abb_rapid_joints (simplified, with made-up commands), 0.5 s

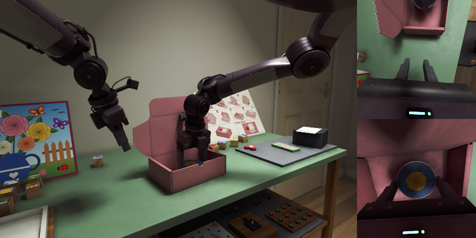R joints 35 12 -59 63 -52 -54 98, 493 -38 42, 17 1 -99, 6 -100 0, 88. L joints 33 53 -51 96 -62 -19 23, 476 200 160, 18 -33 -93, -98 -6 -17, 31. Torso joints 917. Base. Camera -93 346 323, 85 -49 -17, -50 -86 -3
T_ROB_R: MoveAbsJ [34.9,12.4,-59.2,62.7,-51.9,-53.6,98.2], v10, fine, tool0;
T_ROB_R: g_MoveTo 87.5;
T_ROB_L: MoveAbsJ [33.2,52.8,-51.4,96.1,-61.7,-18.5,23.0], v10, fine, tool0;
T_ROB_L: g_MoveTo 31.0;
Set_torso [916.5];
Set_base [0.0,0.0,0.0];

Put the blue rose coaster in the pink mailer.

T_ROB_R: MoveAbsJ [35.5,11.5,-63.4,58.2,-46.2,-49.5,95.4], v50, fine, tool0;
T_ROB_R: g_MoveTo 102.6;
T_ROB_L: MoveAbsJ [33.2,52.8,-51.4,96.0,-61.6,-18.5,22.9], v10, fine, tool0;
Set_base [0.2,0.0,0.0];
